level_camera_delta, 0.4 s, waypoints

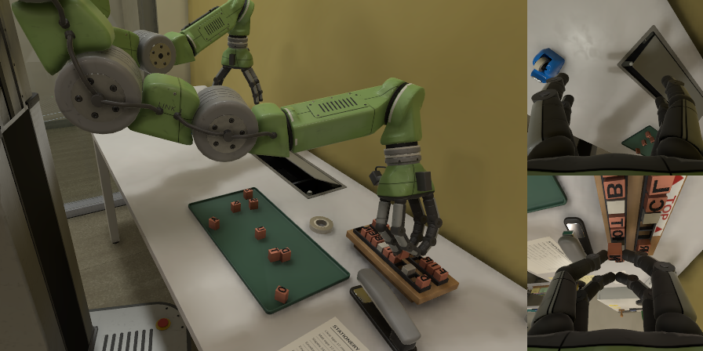R 284 406 507, 16 89 -43, 93 1 38, 16, tips 18 -16 146, 18 16 146, -18 7 144, -18 -7 143. L -67 342 1149, 0 100 0, 95 0 -31, 126, tips 18 74 147, 18 -74 147, -18 -74 147, -18 74 147. Base. Camera 504, 3 48 88, 100 -6 0

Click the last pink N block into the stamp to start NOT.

R506503500500494498485t500507498i500490497m500498499r500502499 L500500500
